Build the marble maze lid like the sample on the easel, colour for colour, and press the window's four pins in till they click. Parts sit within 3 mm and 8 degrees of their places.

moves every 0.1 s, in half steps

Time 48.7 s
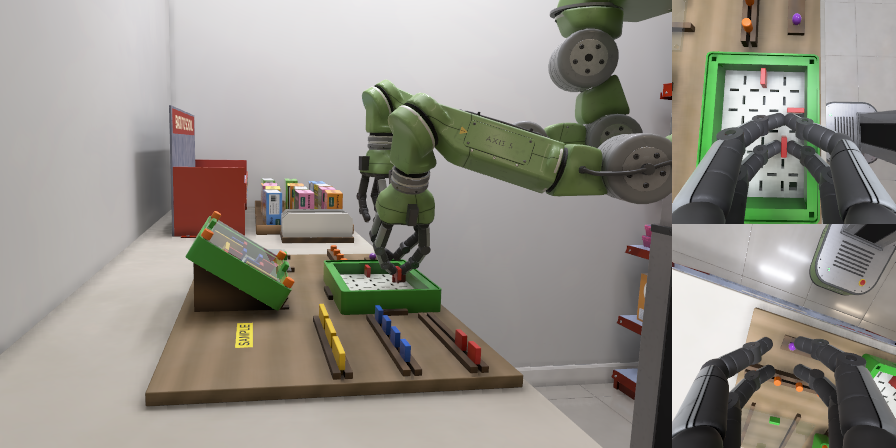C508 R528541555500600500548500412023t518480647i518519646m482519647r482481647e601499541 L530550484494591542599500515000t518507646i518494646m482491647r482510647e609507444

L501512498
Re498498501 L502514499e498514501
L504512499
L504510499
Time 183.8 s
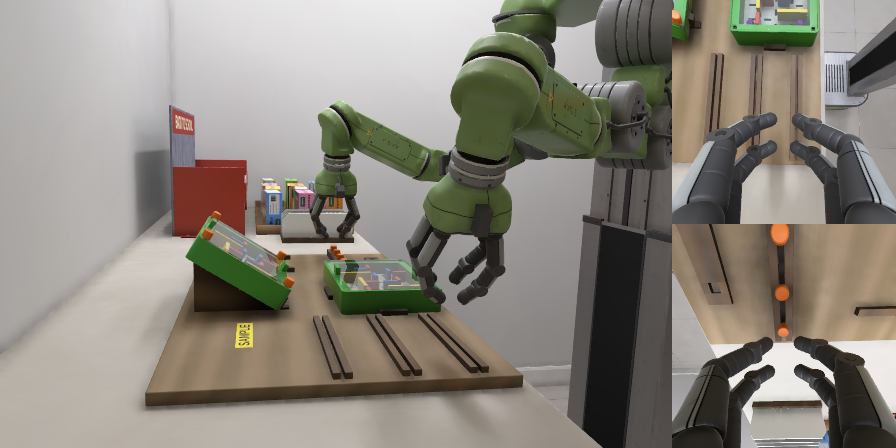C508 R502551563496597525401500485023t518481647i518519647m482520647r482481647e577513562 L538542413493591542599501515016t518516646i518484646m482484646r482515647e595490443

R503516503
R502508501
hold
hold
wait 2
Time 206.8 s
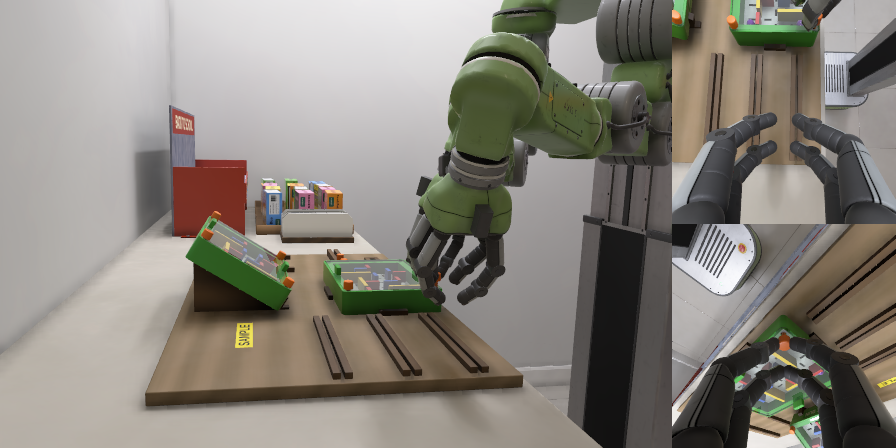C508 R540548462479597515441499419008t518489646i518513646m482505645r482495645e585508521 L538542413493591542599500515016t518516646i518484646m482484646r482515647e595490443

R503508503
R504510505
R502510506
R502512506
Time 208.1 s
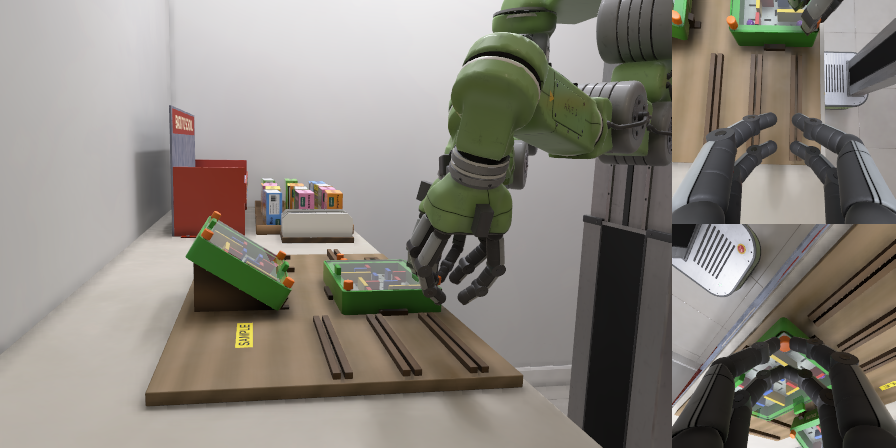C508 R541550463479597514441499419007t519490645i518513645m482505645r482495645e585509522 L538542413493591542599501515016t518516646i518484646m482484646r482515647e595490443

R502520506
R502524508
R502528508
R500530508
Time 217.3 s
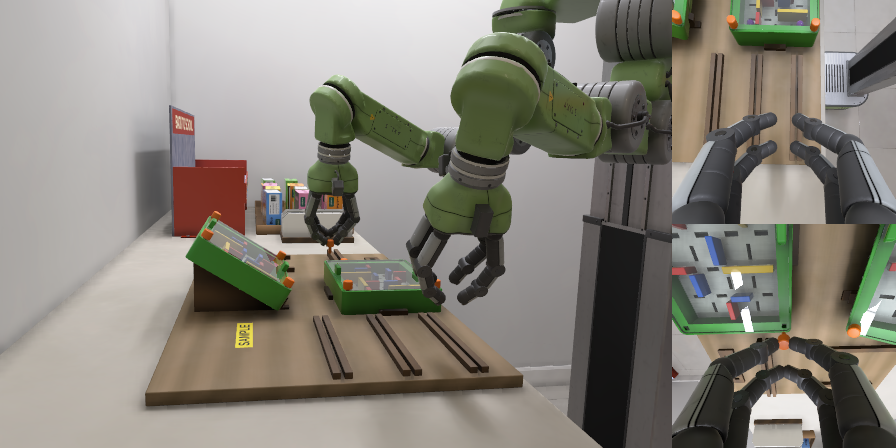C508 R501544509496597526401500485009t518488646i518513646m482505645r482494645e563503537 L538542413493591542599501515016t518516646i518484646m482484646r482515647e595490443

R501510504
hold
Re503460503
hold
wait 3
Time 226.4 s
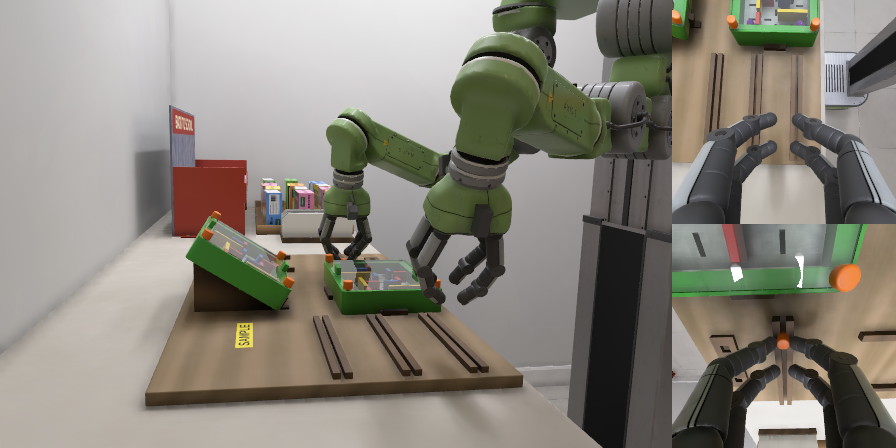C508 R508556527496597525401500485012t519486647i518514647m482512647r482488647e575513550 L538542413493591542599500515016t518516646i518484646m482484646r482515647e595490443

Rm500495500r500505500
Rt500499500m500495500r500505500
Rt500501500i500497499m500499500r500501500
Rt500508497i500487495m500491495r500509495
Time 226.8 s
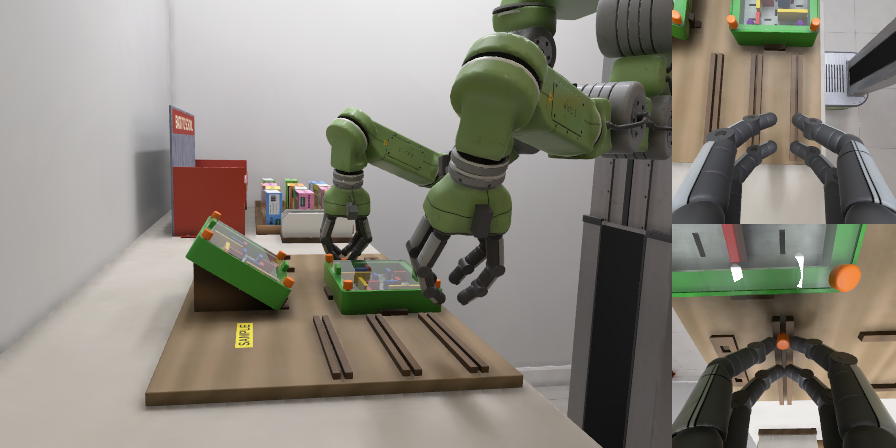C508 R508556527496597525401500485013t518485647i518514647m482507647r482493647e575513550 L538542413493591542599500515016t518516646i518484646m482484646r482515647e595490443

Rt500514494i500479490m500483490r500517490
Rt500518492i500473486m500478487r500522487
Rt500516493
Ri500473486
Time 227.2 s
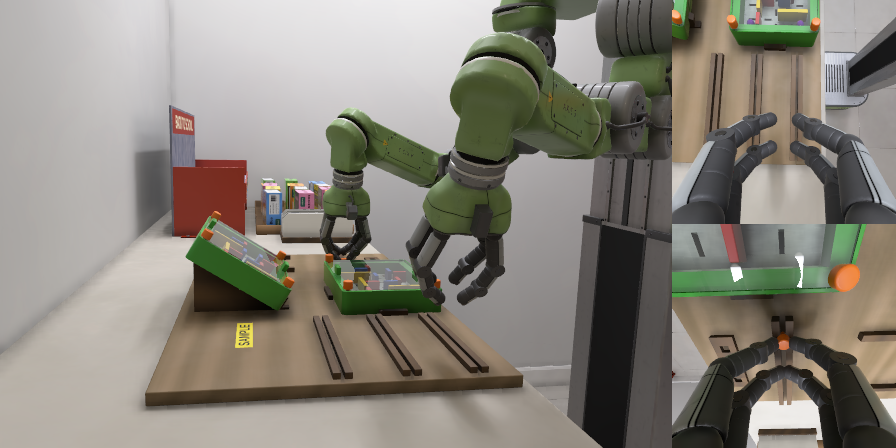C508 R507556527496597525401500485009t518488646i518513647m482505645r482495645e575513550 L538542413493591542599500515016t518516646i518484646m482484646r482515647e595490443

hold
R503496503
R502486501
R501472502
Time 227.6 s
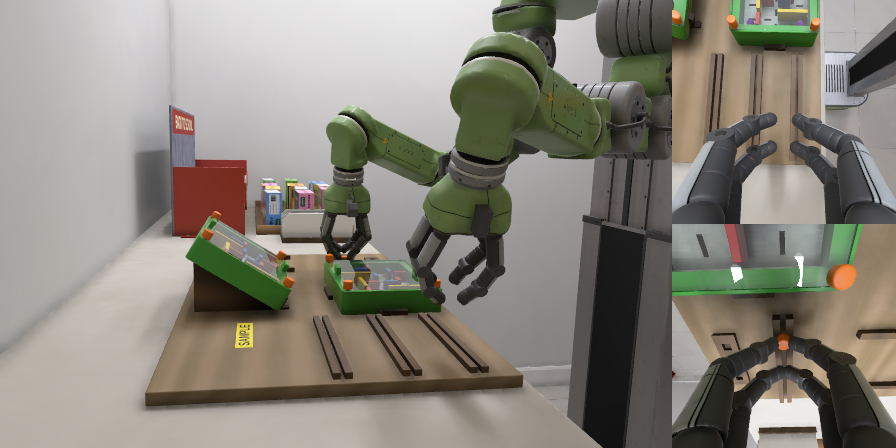C508 R508555527496597525401500485008t518488646i518512647m482505645r482495645e575512550 L538542413493591542599500515016t518516646i518484646m482484646r482515647e595490443

R501452502
R503438503
R510446499
R521468494
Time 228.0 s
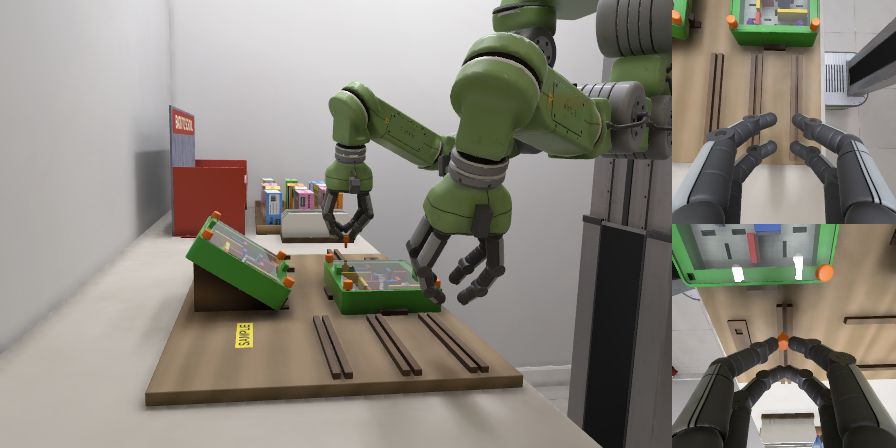C508 R508544527496597525401500485008t518488646i518512647m482505645r482495645e575505550 L538542413493591542599500515016t518516646i518484646m482484646r482515647e595490443

R536484487
R552494478
R570500469
R582500465
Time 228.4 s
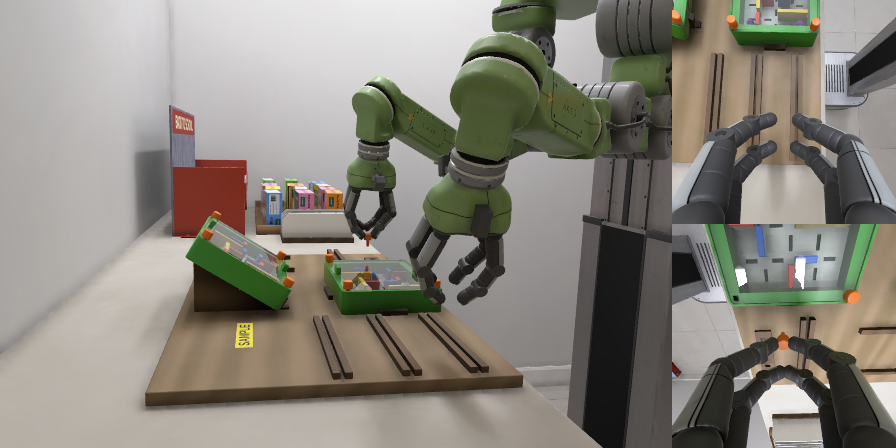C508 R519542522496597525401499485008t518488646i518512647m482505645r482495645e582502550 L538542413493591542599500515016t518516646i518484646m482484646r482515647e595490443

R578500467
R567502472
R548510479
R530514489
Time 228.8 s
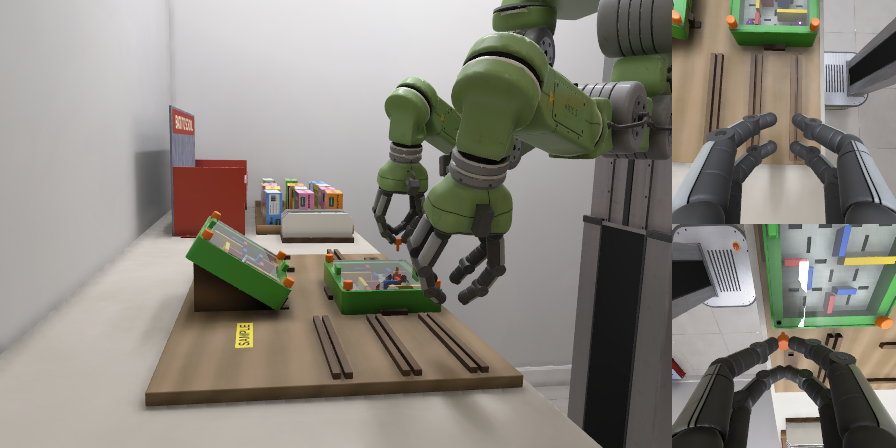C508 R534544515495597525401499485008t518488646i518512647m482505645r482495645e590501552 L538542413493591542599501515016t518516646i518484646m482484646r482515647e595490443

R515514495
R506510500
hold
hold
hold
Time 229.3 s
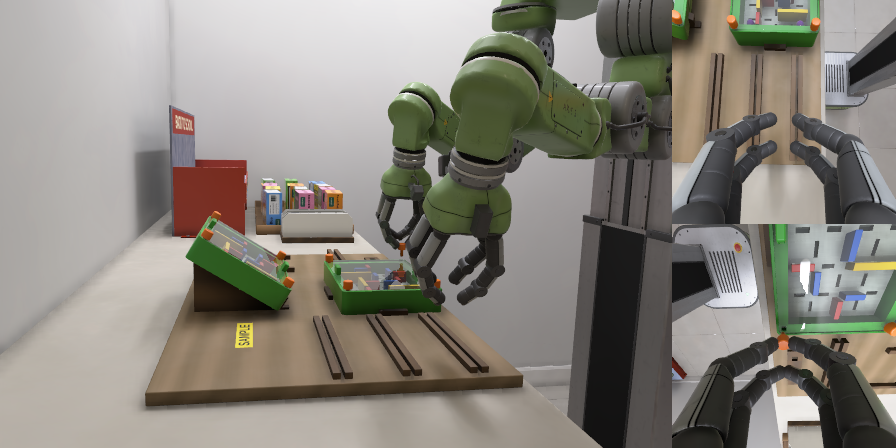C508 R535546514496597525401500485008t518488646i518512647m482505645r482495645e590502552 L538542413493591542599500515016t518516646i518484646m482484646r482515647e595490443

hold
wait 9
R501500502
R500502500
R500504500
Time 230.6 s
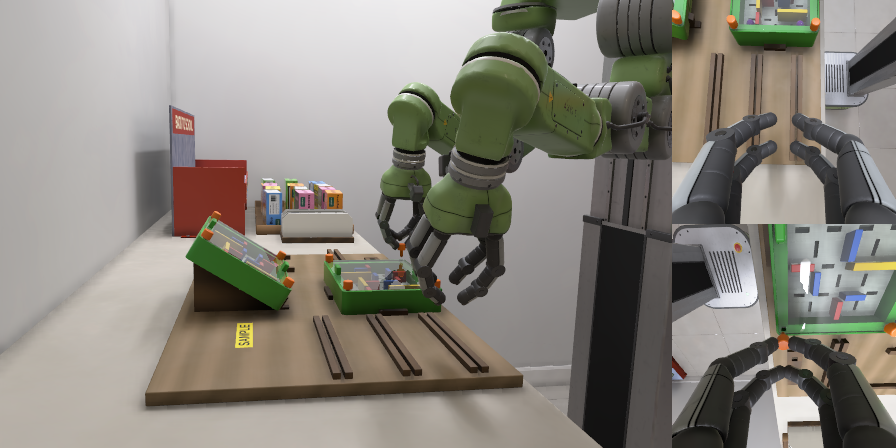C508 R535546514496597525401500485008t518488646i518512647m482505645r482495645e590503552 L538542413493591542599500515016t518516646i518484646m482484646r482515647e595490443

R501504502
R501506504
R501506502
R501506502
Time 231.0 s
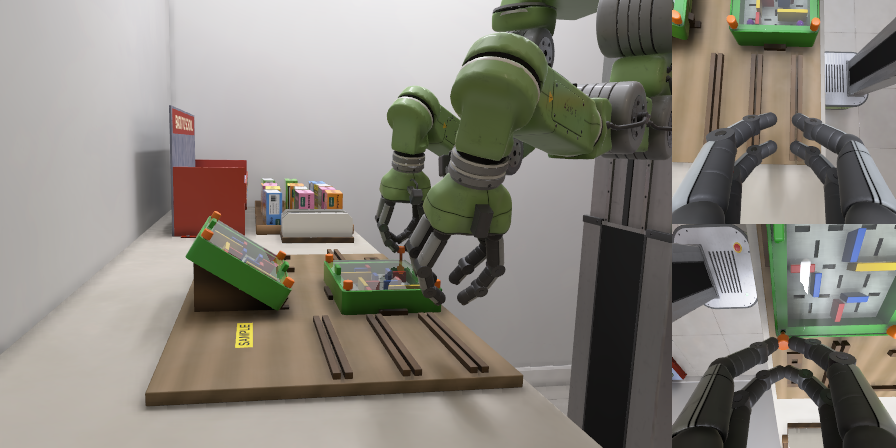C508 R535547514496597525401500485008t518488646i518512647m482505645r482495645e590504552 L538542413493591542599501515016t518516646i518484646m482484646r482515647e595490443

R502506501
R503506503
R503508503
R504510505
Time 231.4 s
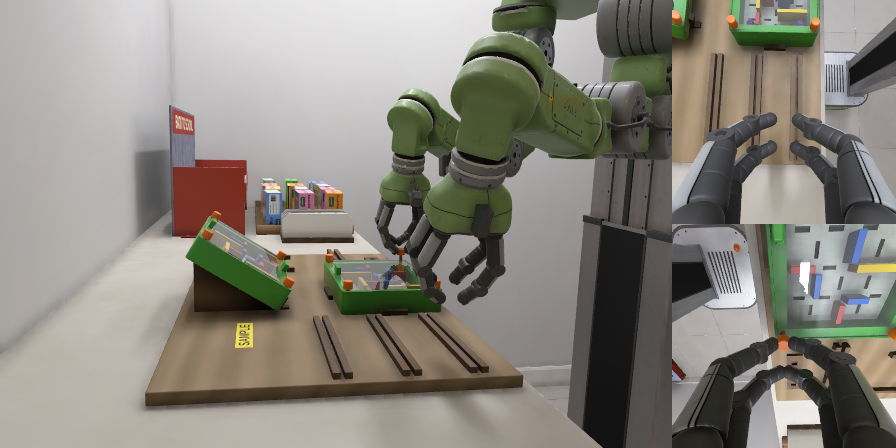C508 R535548514496597525401500485008t518488646i518512646m482505645r482495645e590505552 L538542413493591542599501515016t518516646i518484646m482484646r482515647e595490443

R504512505
R504512505
R504512505
hold
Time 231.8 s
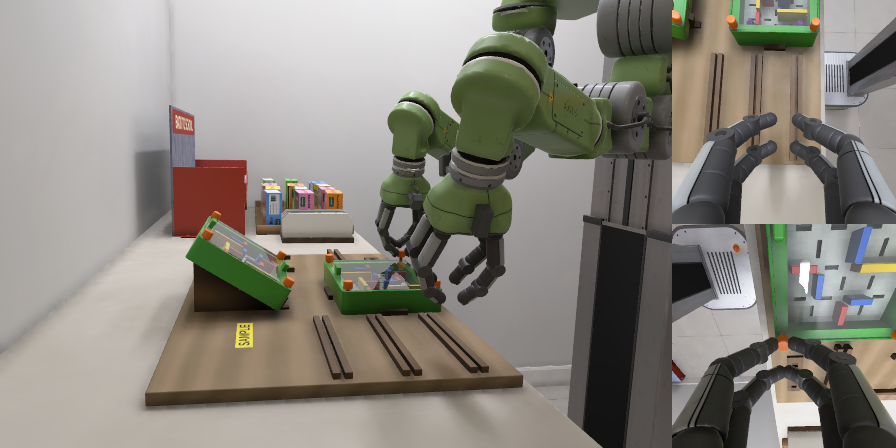C508 R535549514496597525401499485008t518488646i518512646m482505645r482495645e590506552 L538542413493591542599501515016t518516646i518484646m482484646r482515647e595490443

hold
R503508503t500519491i499470484m500475485r500525485
Rt500528483i499458471m500463473r500536473
R504510505t501530481i499457468m500462470r500538470
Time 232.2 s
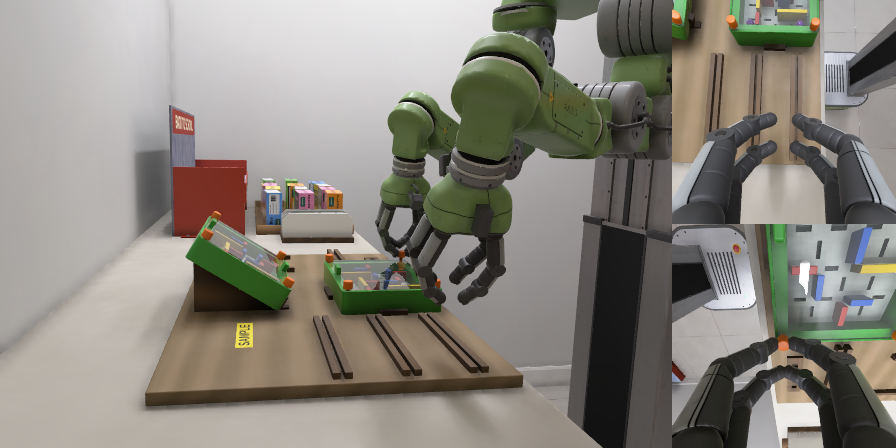C508 R535550514496597525401499485008t518488646i518511646m482505645r482495645e590506552 L538542413493591542599501515016t518516646i518484646m482484646r482515647e595490443

R504512505i499456468m500461470r500539470
R504514505i499456468m500462470
R504516505
R504520507
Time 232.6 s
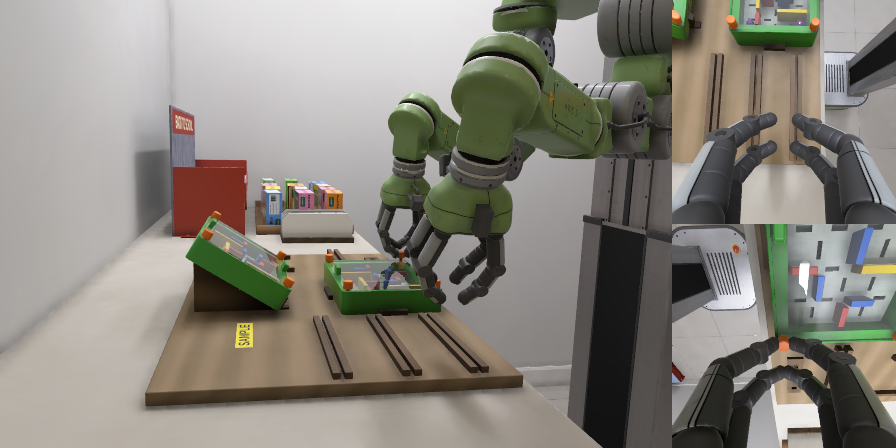C508 R535550514495597524401499485007t519489645i518512646m482505645r482495645e590507553 L538542413493591542599501515016t518516646i518484646m482484646r482515647e595490443

R504526507
R505528509
R505530511
R507530508
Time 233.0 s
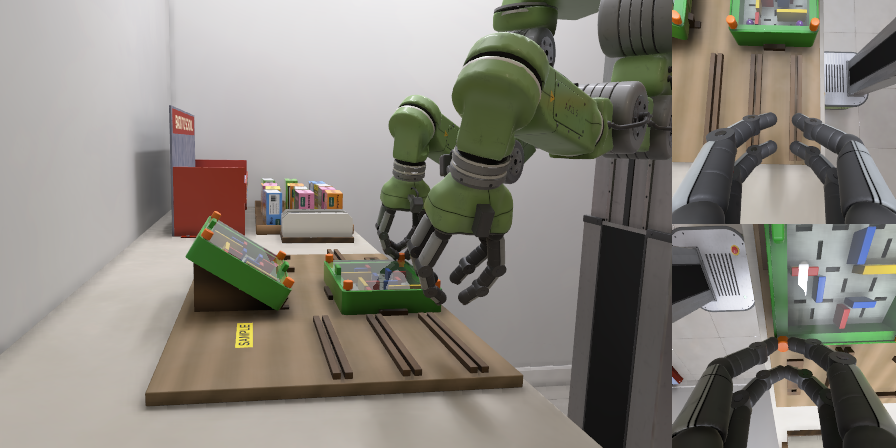C508 R535551514495597523401498485007t519488645i518511645m482505645r482495645e591509553 L538542413493591542599501515016t518516646i518484646m482484646r482515647e595490443

R507530508t499530482i500458471
hold
hold
R506524507
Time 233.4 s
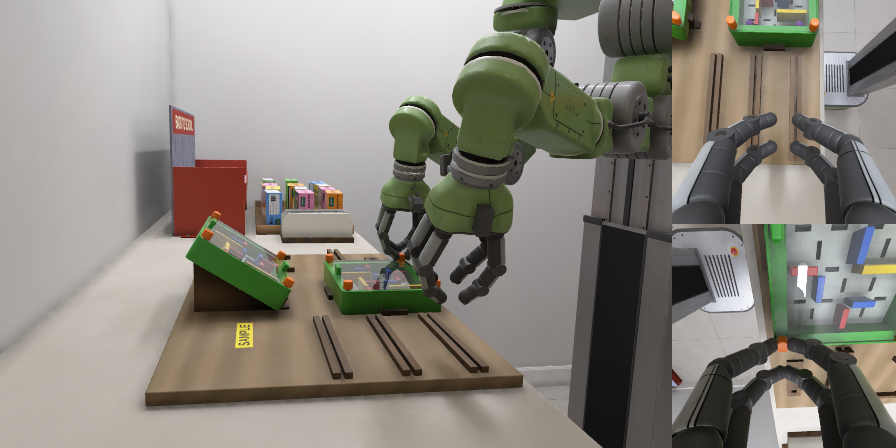C508 R535551514494597523401498485007t518488645i518510644m482505645r482495645e591509553 L538542413493591542599501515016t518516646i518484646m482484646r482515647e595490443

R506518505
R505510503
R505506503t501524487i500466480m500469479r500531479e499486496 Le500502500
R504502501t500508497i500487495m500488495r500512495
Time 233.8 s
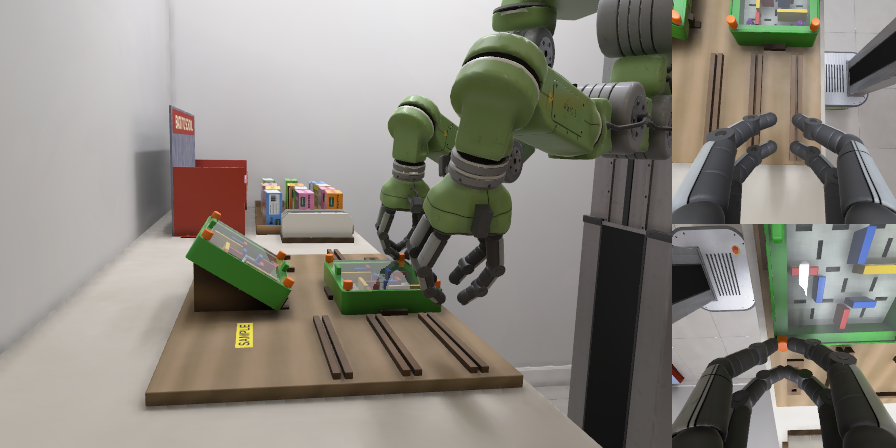C508 R535551514495597524401499485007t518488645i518510645m482505645r482495645e590507553 L538542413493591542599500515016t518516646i518484646m482484646r482515647e595490443

R504502501t500499500i500499500m500501500r500500501
R504502501t500499500i500501500r500499500
R502500501t500499499i500501499m500501499r500499499
R502490501t500499499i500502500m500501499r500498499
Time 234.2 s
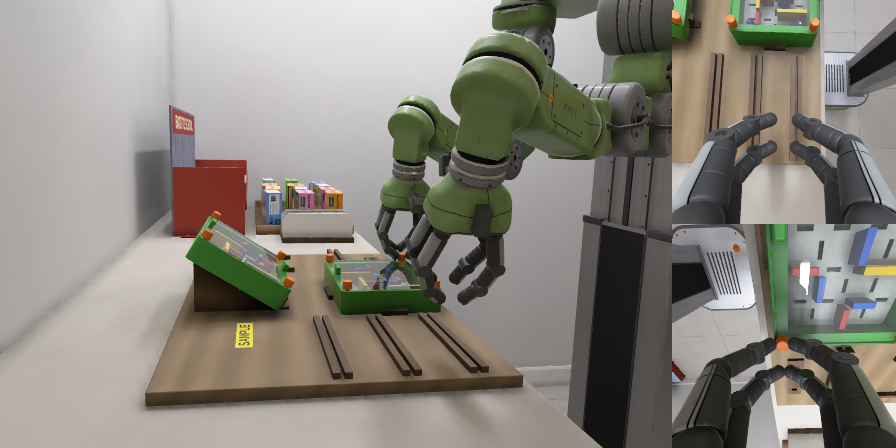C508 R535551514496597525401500485012t518485646i518512645m482507645r482493646e590506552 L538542413493591542599500515016t518516646i518484646m482484646r482515647e595490443

R502476501
R503458503t500492501i500508501m500511501r500489501
R502450506t500486501i500514501m500519501r500481501
R497462509498496501500t500481501i500519501m500524501r500476501
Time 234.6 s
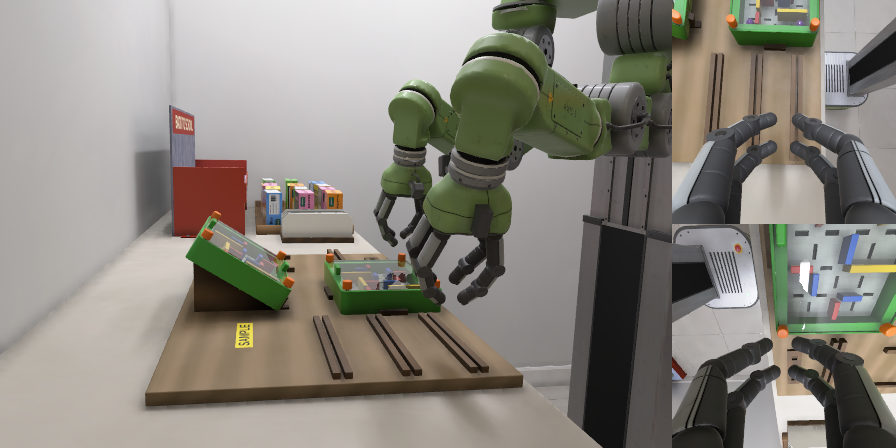C508 R535545514496597525401500485020t518480645i518516646m482512645r482488646e590500552 L538542413493591542599500515016t518516646i518484646m482484646r482515647e595490443

R488482516496494499500t500482501i500519501m500522501r500478501
R473492529493490498500t500489500
R460496541489484497500t500496500r500492500
R446496556484476494500
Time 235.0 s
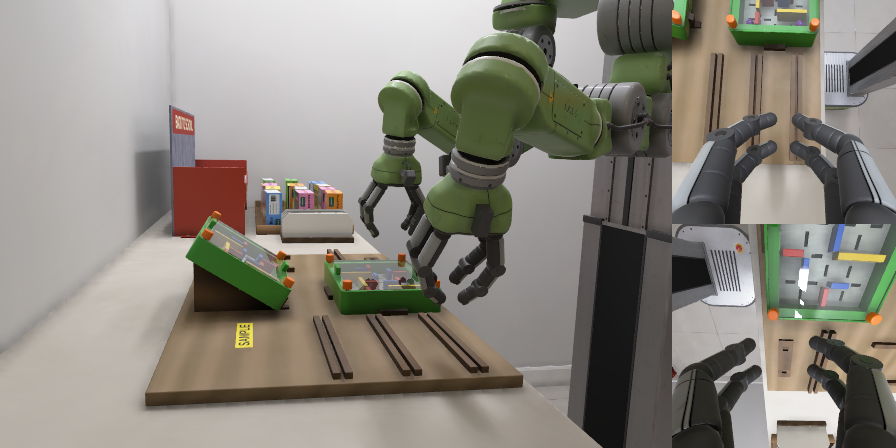C508 R531541518496598521402500479059t518461646i518536647m482536647r482464647e589500555 L538542413493591542599501515016t518516646i518484646m482484646r482515647e595490443

R434496567479472494500
R434496567480474496500m500501500
R441496561484476496500
R454496549488480495500
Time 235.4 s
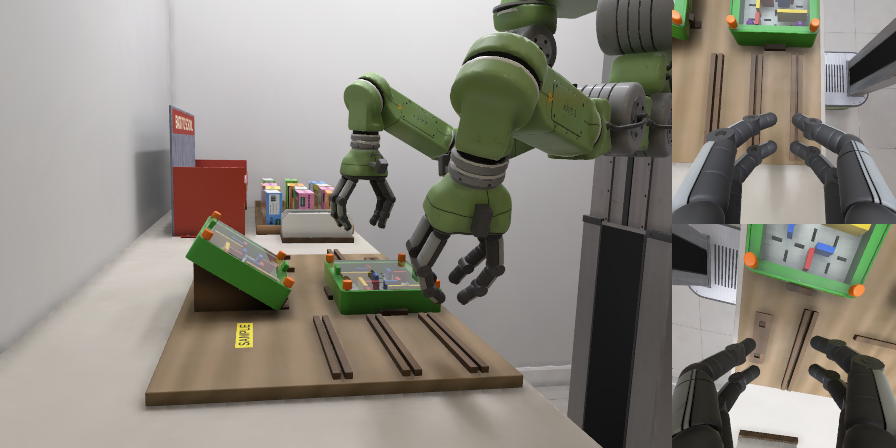C508 R515540533498600504409500458060t518461646i518538647m482537647r482462647e584502559 L538542413493591542599501515016t518516646i518484646m482484646r482515647e595490443

R468498534491486497500
R483498520
R495498510500498500500
R501498504500498500500
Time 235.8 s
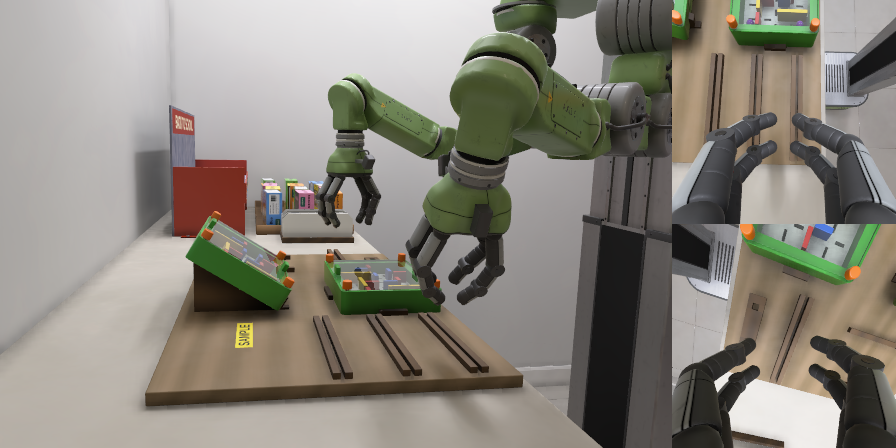C508 R510540537500600500412500452060t518461646i518538647m482538647r482462647e580501560 L538542413493591542599500515016t518516646i518484646m482484646r482515647e595490443

hold
hold
hold
hold
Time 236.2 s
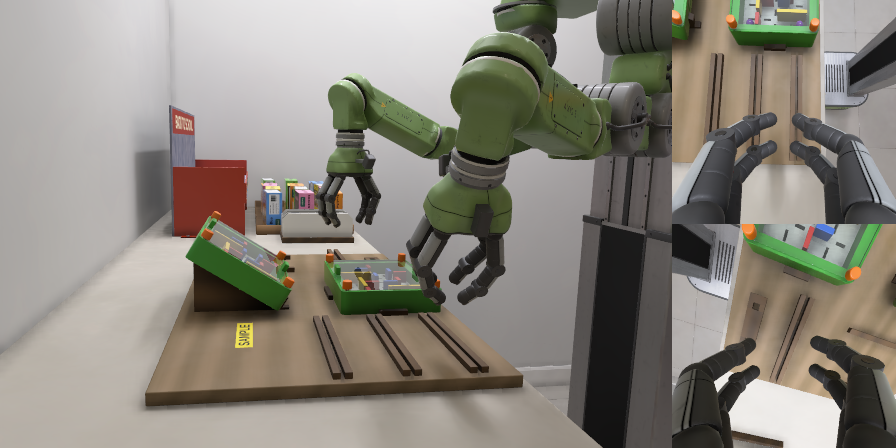C508 R510540537500600500412500452060t518461646i518538647m482538647r482462647e580501560 L538542413493591542599501515016t518516646i518484646m482484646r482515647e595490443

hold
hold
hold
hold
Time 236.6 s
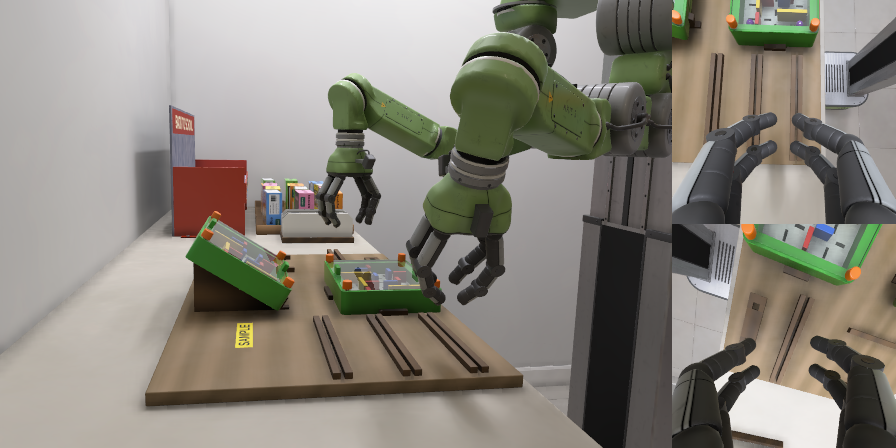C508 R510540537500600500412500452060t518461646i518538647m482538647r482462647e580501560 L538542413493591542599500515016t518516646i518484646m482484646r482515647e595490443

done
